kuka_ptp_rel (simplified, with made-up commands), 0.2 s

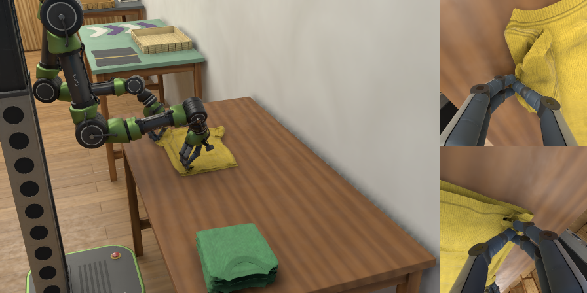R joints 3 -1 101 26 -86 154, 435 -179 35, -36 13 -92, -82 -51 25, 0, tips 0 -5 146, 12 7 148, -12 0 147. L joints -15 -20 116 12 -57 161, 383 122 22, 0 0 -100, 86 -50 0, 0, tips 0 7 146, 12 -5 148, -12 -4 148. Torso joints 671. Base. Camera 62 -1770 876, 27 86 -43, 95 -31 -3

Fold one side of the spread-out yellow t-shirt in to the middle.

R: PTP_REL {A1 0.37, A2 -2.45, A3 3.55, A4 0.38, A5 0.86, A6 -0.80}
L: PTP_REL {A1 -0.21, A2 0.28, A3 1.26, A4 -0.22, A5 -1.90, A6 -0.03}
